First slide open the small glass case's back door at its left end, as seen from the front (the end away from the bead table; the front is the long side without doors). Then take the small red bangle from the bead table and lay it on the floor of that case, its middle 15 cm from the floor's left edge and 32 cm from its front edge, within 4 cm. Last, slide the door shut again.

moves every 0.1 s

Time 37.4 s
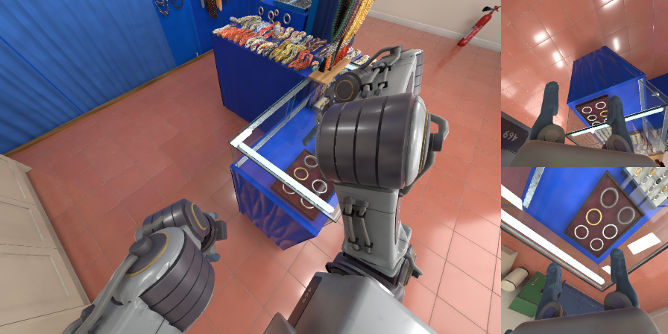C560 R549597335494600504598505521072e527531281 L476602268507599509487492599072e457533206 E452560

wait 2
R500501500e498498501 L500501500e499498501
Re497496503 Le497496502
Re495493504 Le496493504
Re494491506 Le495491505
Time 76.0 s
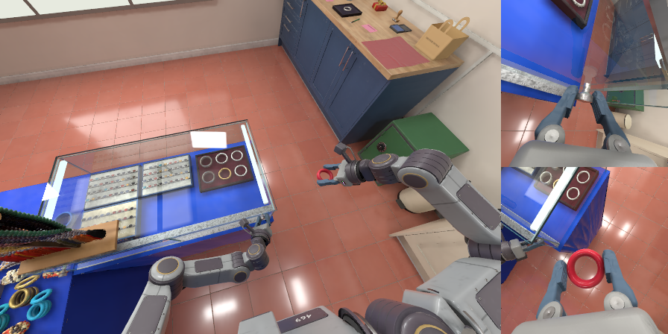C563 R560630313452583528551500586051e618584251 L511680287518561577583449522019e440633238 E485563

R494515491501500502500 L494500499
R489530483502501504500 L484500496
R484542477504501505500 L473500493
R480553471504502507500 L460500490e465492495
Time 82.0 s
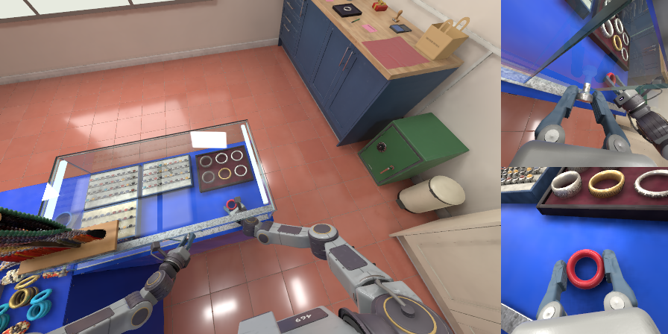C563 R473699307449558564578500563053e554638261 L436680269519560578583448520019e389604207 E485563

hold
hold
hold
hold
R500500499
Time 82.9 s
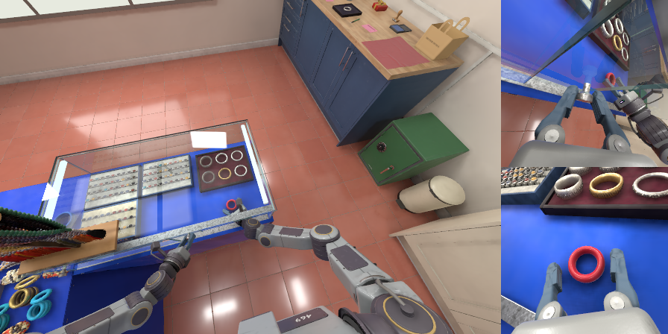C563 R474698305447554565578500563071e556638260 L436680269519560578583448521019e389604207 E485563

R518491470509500507500
R522491463508500507500
R526493456506501506500
R530496450
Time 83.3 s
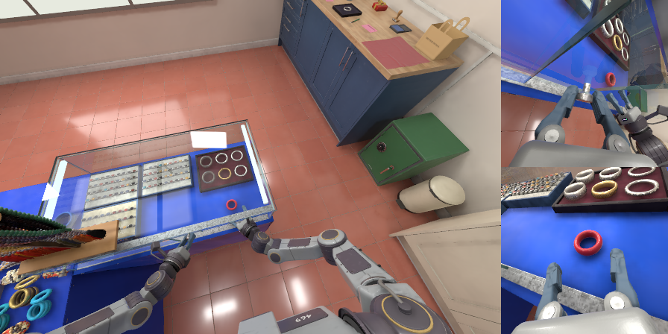C563 R481695293443545569577500563071e562641257 L436680269519560577583448521019e389604207 E485563

R532497446501500501500
R533498446499500499500
R529498453e522506481
R523499463498501498500e516505483
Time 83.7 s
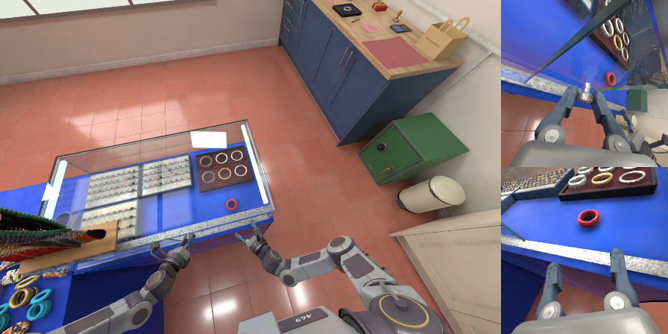C563 R490695277444546569577500563071e570642252 L436680269519560577583448521019e389603207 E485563

R514499477
R507500488
R503500495500500500500
hold
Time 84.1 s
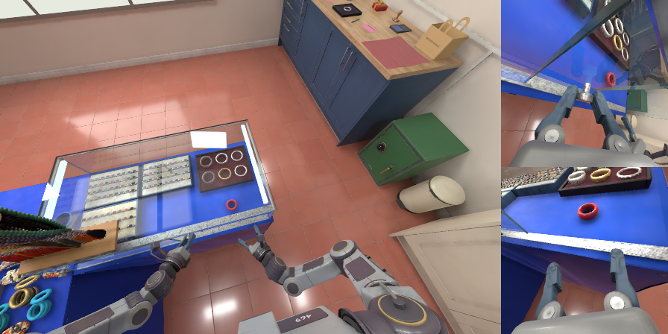C563 R493695273444547569578500563071e572643249 L436680269519560577583448521019e389604207 E485563

hold
hold
R506498501499499499500 L500500500
R513496502498498498500 L502500501
R526492505497497497500 L508500502
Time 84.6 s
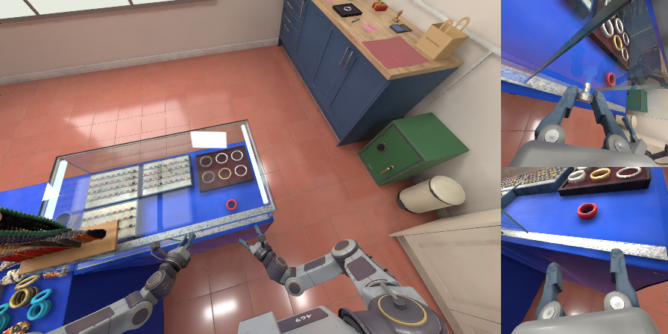C563 R495694273444548568577500564071e574642250 L436680269519560577583448521019e389604207 E485563

R537489508495495495500 L517500505
R548486510494494494500 L533500509
R553484511493494493500 L547500512
R555483511492494493500 L558500515
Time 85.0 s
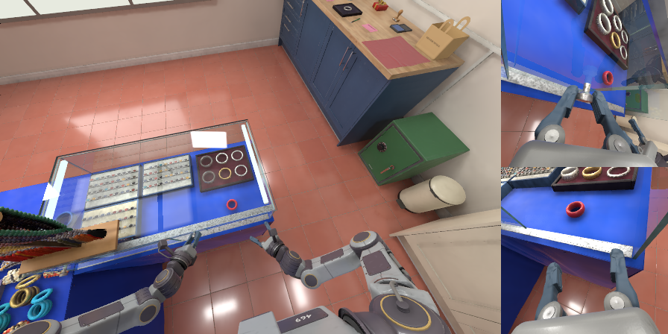C563 R507690275443555562573499568071e588633256 L444680271517561578583449522019e391607212 E485563

R555482512492494493500 L563500517
R554482513492493493500 L566500517e535532538
R552481515492493492500 L567500518e539531535
R549481516492493492500 L567500518e543530533
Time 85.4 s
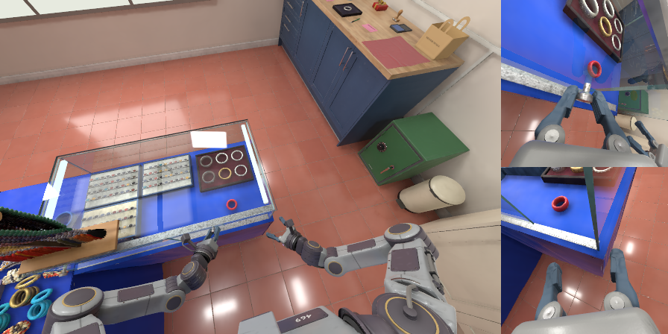C563 R524685279444564553568500573071e604616258 L463680276516561577583450523019e402617225 E485563

R546481517492494491500 L567500518e546527531
R544480518492494491500 L566500518e548524528
R544480519492494491500 L566500518e549522524
R544481519492495491500 L565500517e549520519
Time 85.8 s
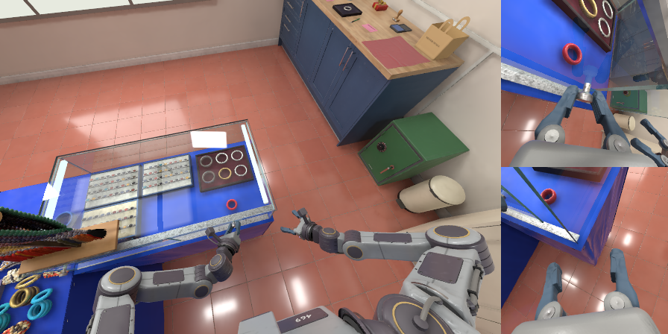C563 R538679284447573544563499578071e614600254 L483680281516562577583450523019e417625234 E485563

R542482518493495491500 L562500517
R534485515494496493500 L554500515
R525488511496497494500 L545500512
R515493507497498496500 L534500510
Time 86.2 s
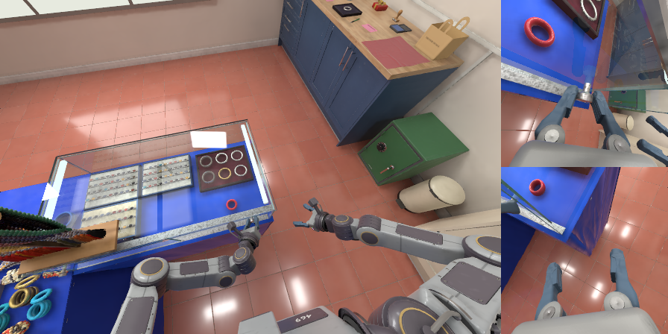C563 R549674288451579536559500581071e619592248 L501680285516562577583449523019e431630238 E485563

L526500508
L520500506
L516500505
L511500504
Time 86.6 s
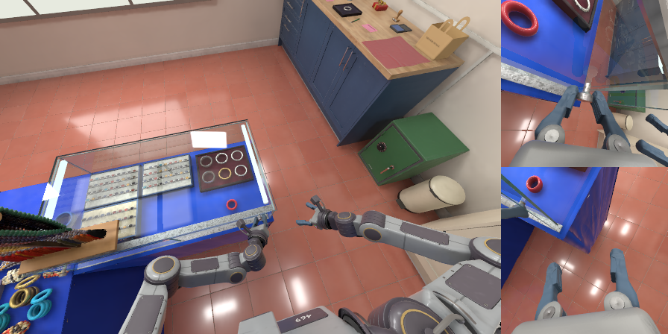C563 R551673289453581535559500581071e619591247 L508680287516562577583449523019e438632239 E485563

R501500501 L508500503
L506500502
L505500502
L504500502
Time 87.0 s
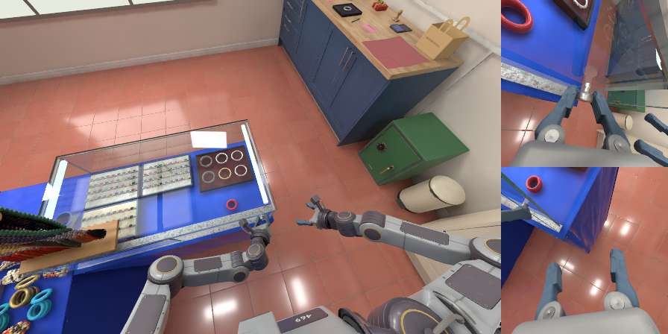C563 R551673289453581535559500581071e619591247 L510680287516562577583449523019e440632239 E485563

L503500502
L503500502
L503500502
L503500502
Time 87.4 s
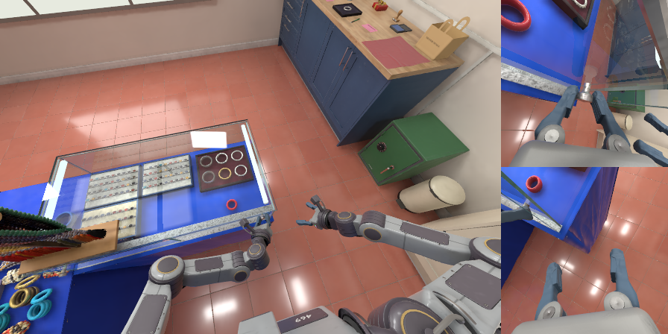C563 R551673289453581535559500581071e619591247 L511680287516562577583449523019e440632239 E485563

L503500502
hold
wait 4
R502499501
hold
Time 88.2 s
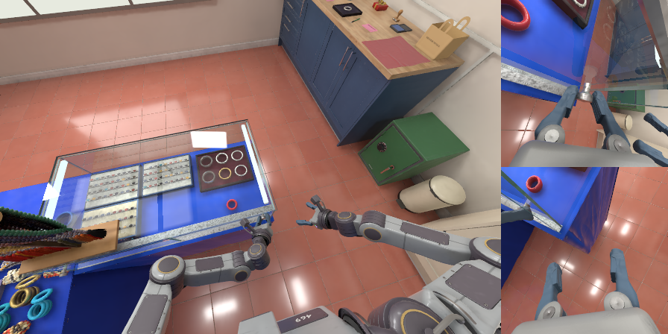C563 R551673289453581535559500581071e619591247 L511680287516562577583449523019e441632239 E485563

hold
hold
L501500501500500500500
hold
R501500501
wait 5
L501500501500500500513
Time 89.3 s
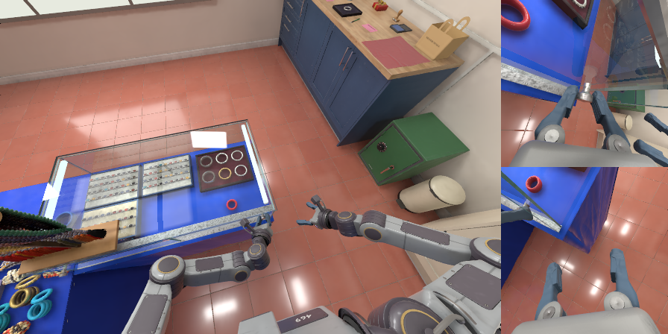C563 R551673290453581535559500581071e619591247 L511680287516562577583449523019e440632239 E485563

hold
hold
hold
L499500499
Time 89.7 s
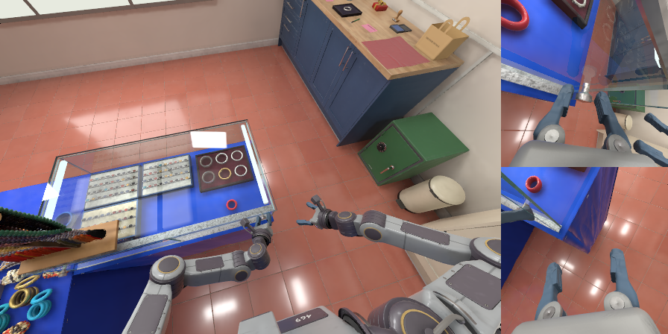C563 R551673290453581535559500581071e619591247 L511680288516562577583449523032e441632239 E485563

L500499498
L500498496501501499540
L500495490
L499492483500502499500
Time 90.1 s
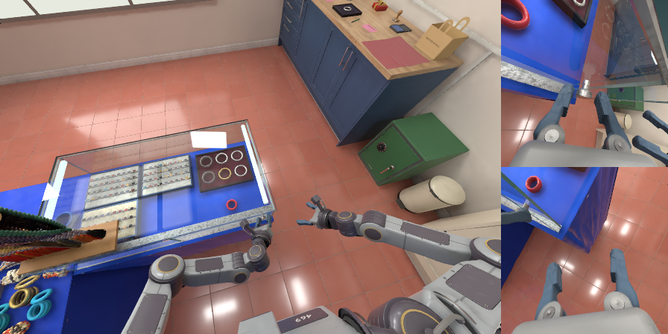C563 R551673290453581535559500581071e619591247 L511679286517561577583449522033e440632240 E485563

L497487476498502499500
L495482469495504498500
L493477466493505498500
L493475463491507497500
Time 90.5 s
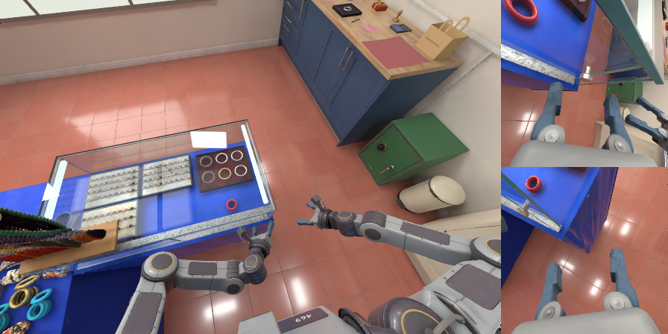C563 R551673290453581535559500581071e619591247 L510673276522564573583448521066e436629241 E485563

L494476467491507497500
L495481473493506497500
L497487482495504498500
hold
